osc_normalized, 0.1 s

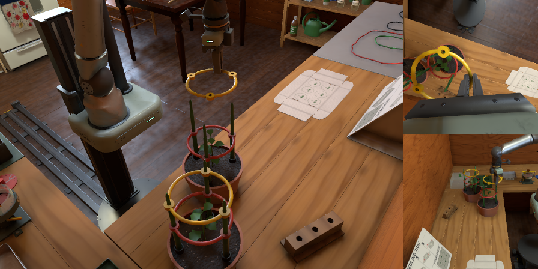R 461 167 368, 0 1 -100, -39 92 0, 8. Base. Camera 974 -441 815, -53 53 -66, 75 66 -7

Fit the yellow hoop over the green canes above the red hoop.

[0.069, -0.087, -0.027, 0.004, 0.001, -0.054, 1.00, 0.000, 0.000, 0.000]
